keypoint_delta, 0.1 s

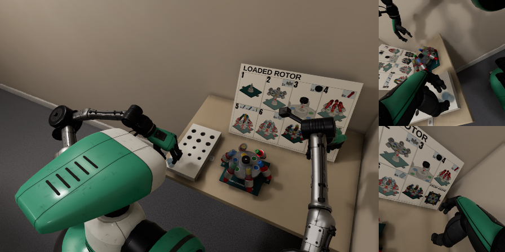R 321 659 463, 0 100 0, 76 0 65, 59, tips 15 10 124, 24 83 126, 6 84 125, -10 40 66, -21 39 59. L -174 756 536, 0 100 0, -95 0 33, 27, tips 15 -26 124, 24 -68 126, 6 -68 125, -10 -40 66, -21 -39 59. Base. Camera 806, -9 73 67, 99 12 0

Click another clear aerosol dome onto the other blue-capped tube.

R500500500497500497504500503t500500500i500500500m500500500r500500500l500500500 L500511499508501498490501504t500495500i500507499m500505500r500500500l500500499
